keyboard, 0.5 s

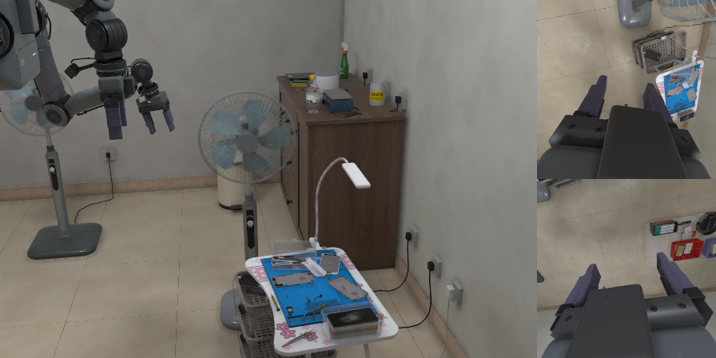R -353 375 1276, 0 100 0, 14 0 -99, 94. L -378 568 1903, 22 97 7, 95 -20 -24, 62. Base. Camera 1480, -1 37 93, 100 2 0

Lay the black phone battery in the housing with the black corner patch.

B 10 64 3.8
